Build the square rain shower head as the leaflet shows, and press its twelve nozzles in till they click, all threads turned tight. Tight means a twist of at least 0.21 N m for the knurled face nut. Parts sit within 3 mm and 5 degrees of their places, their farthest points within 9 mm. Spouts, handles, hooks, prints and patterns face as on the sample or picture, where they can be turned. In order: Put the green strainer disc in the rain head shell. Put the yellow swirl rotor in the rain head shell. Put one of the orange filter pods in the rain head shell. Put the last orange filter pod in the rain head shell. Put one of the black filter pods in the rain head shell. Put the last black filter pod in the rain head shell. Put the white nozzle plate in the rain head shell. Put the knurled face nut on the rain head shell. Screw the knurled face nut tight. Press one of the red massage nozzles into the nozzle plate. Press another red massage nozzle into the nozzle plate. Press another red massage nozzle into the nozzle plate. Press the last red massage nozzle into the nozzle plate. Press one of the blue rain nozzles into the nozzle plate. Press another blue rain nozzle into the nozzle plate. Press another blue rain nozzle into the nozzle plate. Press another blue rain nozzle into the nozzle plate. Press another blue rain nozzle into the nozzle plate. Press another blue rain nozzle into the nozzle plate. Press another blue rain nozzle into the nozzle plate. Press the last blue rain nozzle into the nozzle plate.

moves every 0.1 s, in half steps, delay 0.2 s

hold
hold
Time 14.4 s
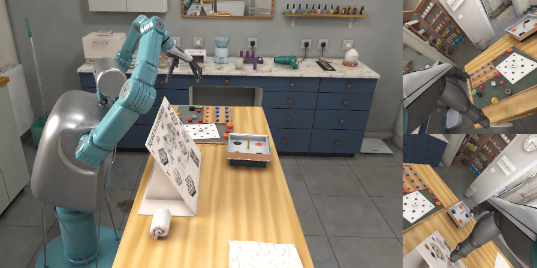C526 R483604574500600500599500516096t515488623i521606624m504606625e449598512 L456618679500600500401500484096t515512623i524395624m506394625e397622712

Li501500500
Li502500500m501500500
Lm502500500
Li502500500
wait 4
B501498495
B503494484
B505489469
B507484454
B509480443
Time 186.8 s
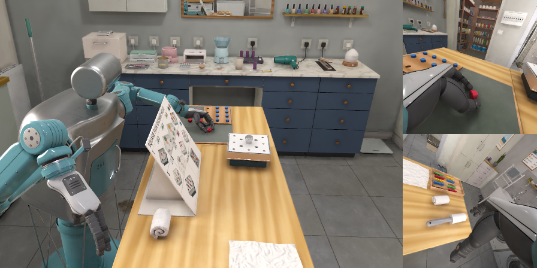C526 R440631393500600500570500428096t515488623i521606624m504606625e370632416 L511686637551563442425501434017t515476624i515430625m506457574e402653681

Lt500496500i500505500
Lt500497500i500505500
Lt499497500i500505500
Lt499499500i500501500
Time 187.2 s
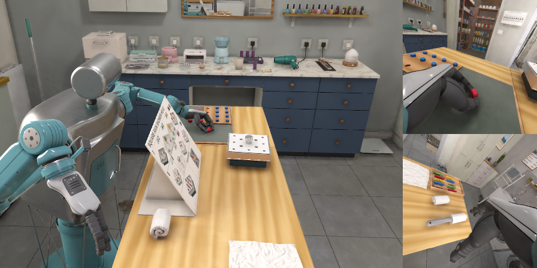C526 R440631393500600500570500428096t515488623i521606624m504606625e370632416 L511686637551563442425501434012t516472624i515434625m506457574e402653681

Lt500497499i501503499
Lt500493498i501507498m500500497
Lt500491498i501509497
Lt500491498i501509498m500500497
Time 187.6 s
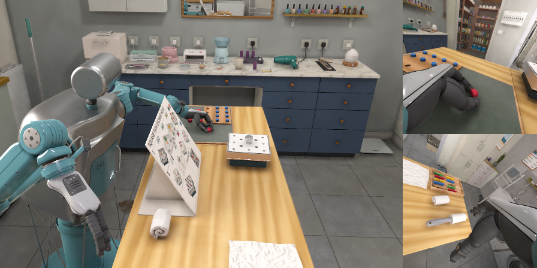C526 R440631393500600500570500428096t515488623i521606624m504606625e370632416 L511686637551563442425501434010t516471624i515436626m506457574e402653681

L500496500t500494499i501506499m500500497
L500492500502502499500t500496499i501504499m500500497
L503490501507506501500m500500497
L503492501515510503500m500500497e508492502
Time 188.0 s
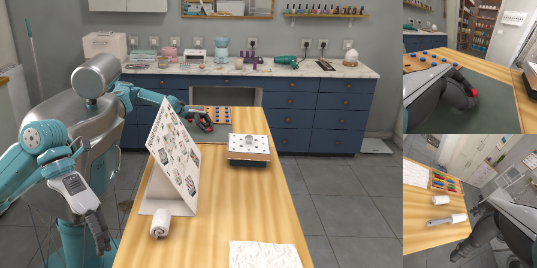C526 R440631393500600500570500428096t515488623i521606624m504606625e370632416 L511686637551563442425501434008t515470624i515437625m507456571e402653681

L503492498524514502500i500504499e511490503
L503490498529516502500e518478504
L503492498531518503500e516476504
L504490500531518503500
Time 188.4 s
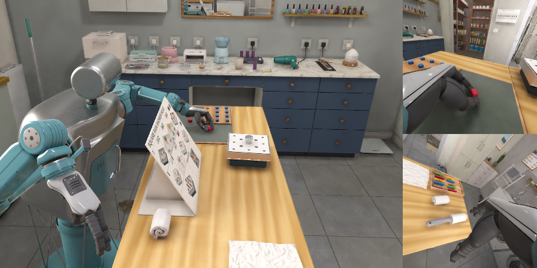C526 R440631393500600500570500428096t515488623i521606624m504606625e370632416 L511685637547569445420507440009t515471624i516437625m507456567e404651681

L503492498531518503500
L503492498531518503500
L503492498531518503500
L503494498531518503500
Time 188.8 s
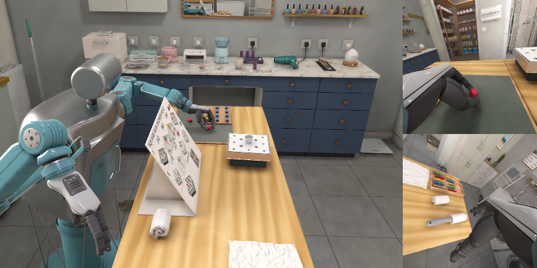C526 R440631393500600500570500428096t515488623i521606624m504606625e370632416 L512683637539582457413517454009t515471624i515437625m507456567e407647682

L503494498531518503500
L503494498531518501500
L503496498531518503500
L502498496530518504500
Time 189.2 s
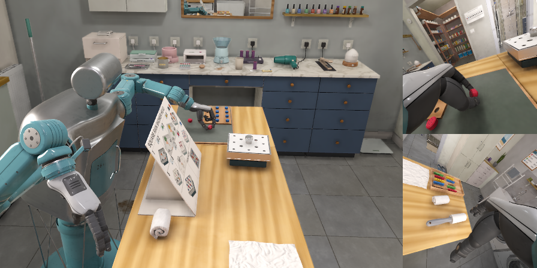C526 R440631393500600500570500428096t515488623i521606624m504606625e370632416 L512682637532591473408524471009t515471624i515437625m507456567e412644682

L502498496530518504500
L502498496531518503500
L502498496531520503500
L502500496531520503500
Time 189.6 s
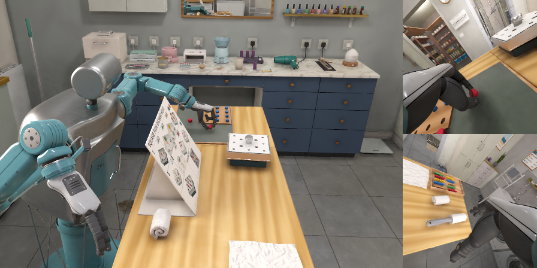C526 R440631393500600500570500428096t515488623i521606624m504606625e370632416 L513682637528596490404527489009t515471624i515437625m507456567e416642682

L502500499531518503500
L502502496531518503500
L502502496531518503500
L502502496531518503500
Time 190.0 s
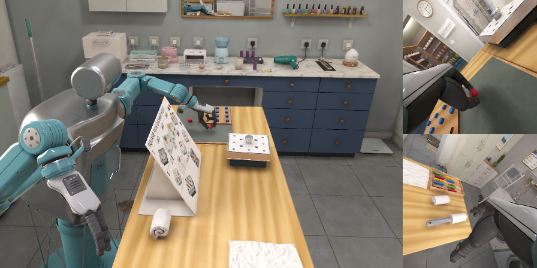C526 R440631393500600500570500428096t515488623i521606624m504606625e370632416 L513682637526596509404525509009t515471624i515437625m507456567e420641682

L501504497531518503500
L500504496531518501500
L500506496530518504500
L501506497530518504500
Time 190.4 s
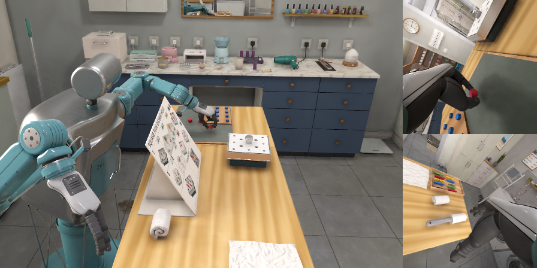C526 R440631393500600500570500428096t515488623i521606624m504606625e370632416 L513682638526592528406519527009t515471624i515437625m507456567e425640681

L501506497531518503500
L501506497531518503500
L501506497526516501500
L502504499519512501500
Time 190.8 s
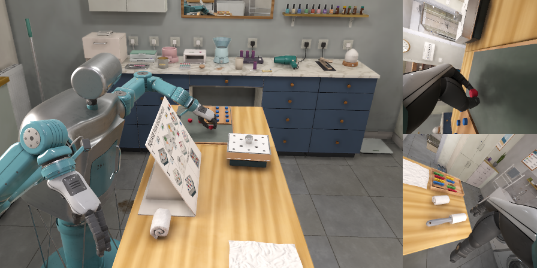C526 R440631393500600500570500428096t515488623i521606624m504606625e370632416 L514683638529585544410509543009t515471624i515437625m507456567e429640681

L500502500512506500500
hold
hold
L500506500
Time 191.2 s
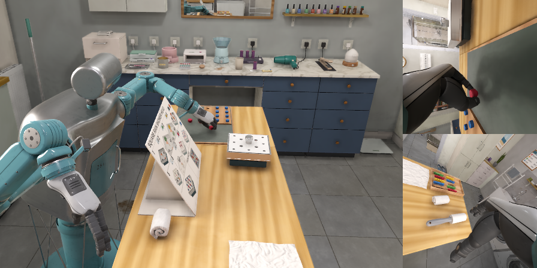C526 R440631393500600500570500428096t515488623i521606624m504606625e370632416 L514684638533578554414501551009t515471624i515437625m507456567e431641680

L500510500
L500510500
L500508500
L500506500
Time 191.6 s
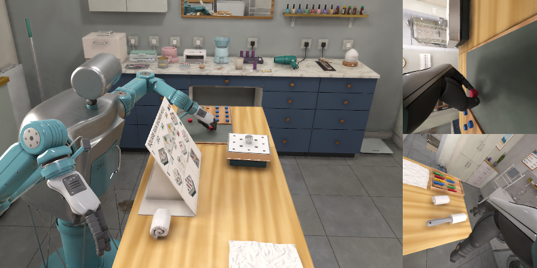C526 R440631393500600500570500428096t515488623i521606624m504606625e370632416 L514685638533577554414501551009t515471624i515437625m507456567e431641680

L500504500
hold
Lt501497499i500503499
L500500500500502500500t500499500i500501500
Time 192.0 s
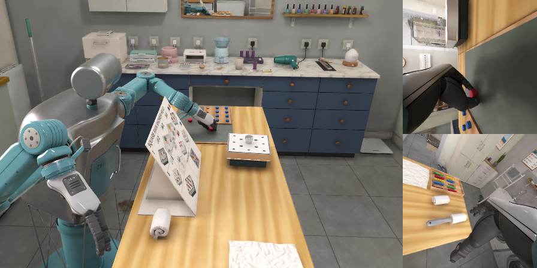C526 R440631393500600500570500428096t515488623i521606624m504606625e370632416 L514686638533577554414501551009t515471624i515437625m507456567e431641680

Lt500501500i500499500
Lt500501500i500499500
Lt500502500i500498500
Lt500503500i500497500
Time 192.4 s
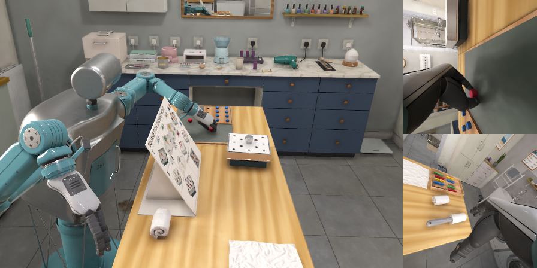C526 R440631393500600500570500428096t515488623i521606624m504606625e370632416 L514686638533577554415501552010t516472624i515436626m507456567e431641680

Lt500504500i500496500
L500494500t500503500i500496500m500500502
L500484500m500502504
L499472498m500502504
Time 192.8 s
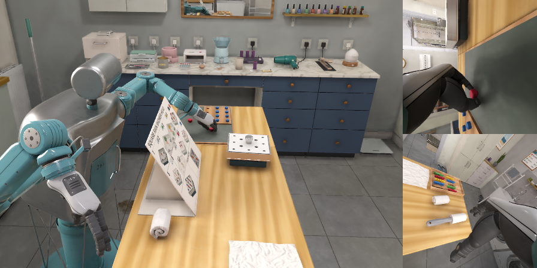C526 R440631393500600500570500428096t515488623i521606624m504606625e370632416 L514686638533577554415501552015t515475624i515433625m507456566e431641680

L500466500498500501500m500500505
L501472502491498505500
L502480503484496509500m499498503
L502482503476492511500
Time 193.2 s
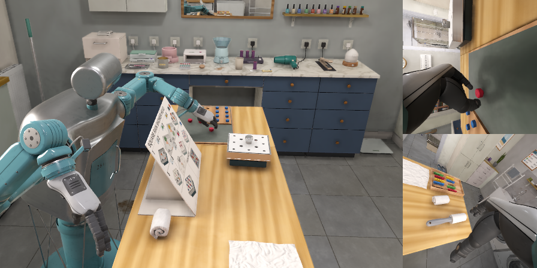C526 R440631393500600500570500428096t515488623i521606624m504606625e370632416 L514681637533578553415501552017t515476624i515430626m507458571e431640680

L503480505471490514500
L503478505469490515500m500500501
L503478505468492516500
L503478505467492514500e501506502
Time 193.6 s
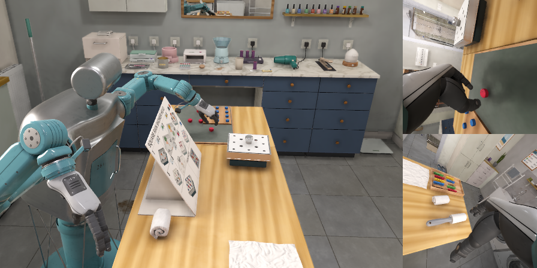C526 R440631393500600500570500428096t515488623i521606624m504606625e370632416 L514677638524588541412502547018t515476624i515430626m506456574e430640680

L504478507467490514500
L503480505469490515500
L503482505469492515500
L505484504473494513500
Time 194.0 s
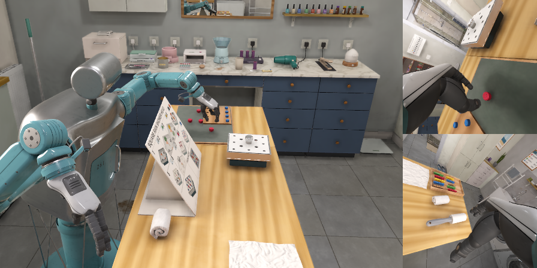C526 R440631393500600500570500428096t515488623i521606624m504606625e370632416 L514673638512597520409503541018t515476624i515430626m506457574e429640681

L502486503480494509500
L501492502490496506500
hold
L500500500500500500500
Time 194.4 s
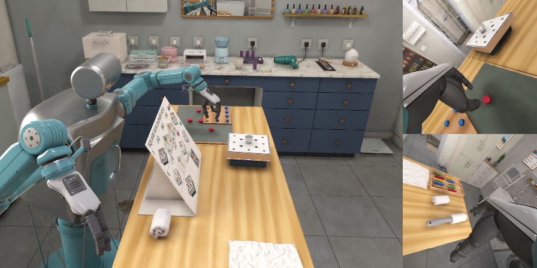C526 R440631393500600500570500428096t515488623i521606624m504606625e370632416 L514669638502600501407501536018t515476624i515430626m506457574e430640680

hold
hold
Lt500501501i500498501m500500501
Lt500509502i501489502m500499512
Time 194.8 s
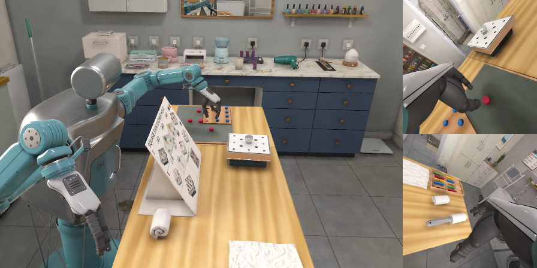C526 R440631393500600500570500428096t515488623i521606624m504606625e370632416 L514669638501600500406501535018t515476624i515430626m506457574e430640680

Lt500521502i503478502m499488533
Lt500530499i507471499m498458547
Lt500527497i506475496m500445538
Li506486497m502454519
Lt500508498m502471503
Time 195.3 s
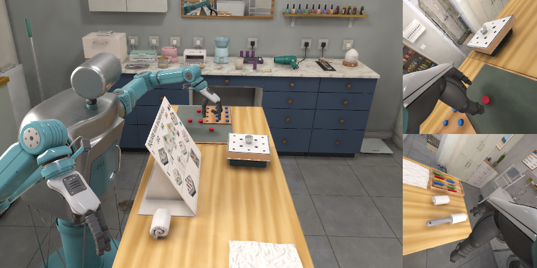C526 R440631393500600500570500428096t515488623i521606624m504606625e370632416 L514669638501600500406501535053t515495626i518408628m505446608e430640680

Lm501487499
hold
L500504500500494500500t500495501i500508501m500506499
L500512500500484500500t500489501i500514501m500511499
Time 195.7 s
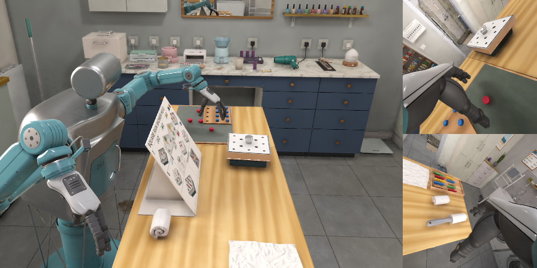C526 R440631393500600500570500428096t515488623i521606624m504606625e370632416 L514669638501600500406501535096t515512623i524395624m506396626e430640680

L500518500500476500500t500488501i500514501m500512500
L499520498500474500500t500487500i500511500m500512500
L499518498500474500500t500488500i500511500m500513500
L500518500500474500500t500488500i500511500m500512500
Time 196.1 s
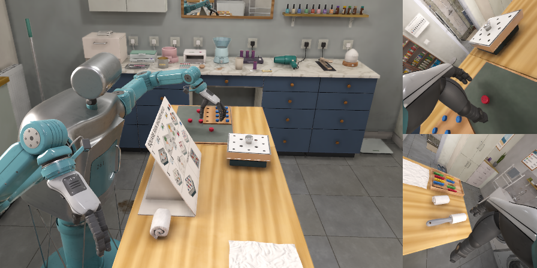C526 R440631393500600500570500428096t515488623i521606624m504606625e370632416 L514671638501600500403501526081t515502624i524407626m506404625e430640680

L500520500500474500500t500487500i500511500m500512500
L500520500500474500500t500489500i500512500m500512500
L499516498500478500500t500490500i500511500m500512500
L500514500500482500500t500491500i500506500m500505500
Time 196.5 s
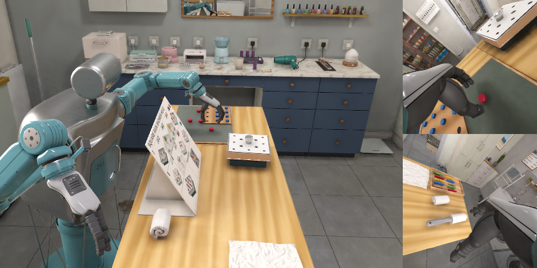C526 R440631393500600500570500428096t515488623i521606624m504606625e370632416 L514675638501600500400501506053t515488624i524421626m506419625e430640680

L500510500500488500500t500497500i500504500m500505500
Lt500497500
Li500502500m500501500
Lt500494499i499503499m500503499
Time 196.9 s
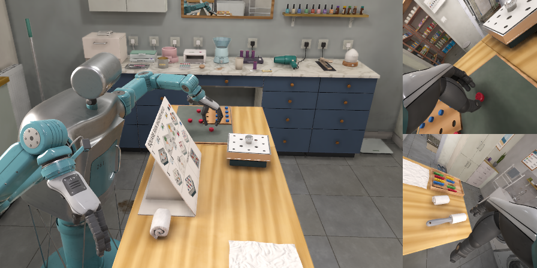C526 R440631393500600500570500428096t515488623i521606624m504606625e370632416 L514678638501600500400501493032t515477625i524430626m506429625e431640680

Lt500499500i500501500m500501500
L500500500t500499500i500499500
L500508500
L498516501m500499500
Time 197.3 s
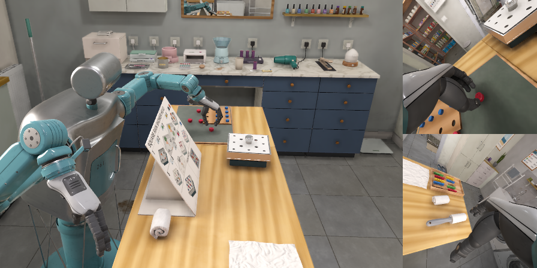C526 R440631393500600500570500428096t515488623i521606624m504606625e370632416 L514678638501600500400501493026t515474624i524433625m506432625e431640680

L498522501
L500524500t500497500i500503500m500503500
L499520498t500495500i500505500m500505500
L500514500t500495500i500505500
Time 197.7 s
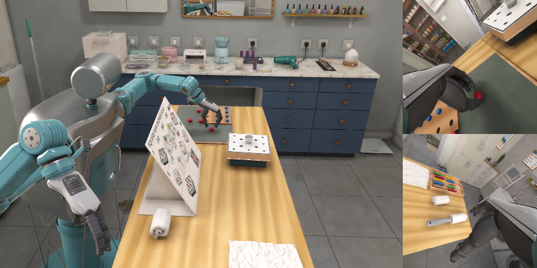C526 R440631393500600500570500428096t515488623i521606624m504606625e370632416 L514681638501600500400501492028t515475624i524432625m506432625e430640680

L500508500t500495500i500506500m500505500
Lt500496500i500506500m500505500
Lt500500499i500501500m501500500
Lt500495498i499502499m500501499
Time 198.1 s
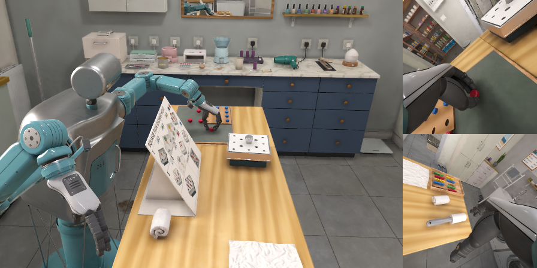C526 R440631393500600500570500428096t515488623i521606624m504606625e370632416 L514684638501600500400501493018t515470624i524437626m506437625e430640680

Lt501490497i499503498m500503498
L500500500t501488497i499505498m499505498
L500494500
L500486500i499506498
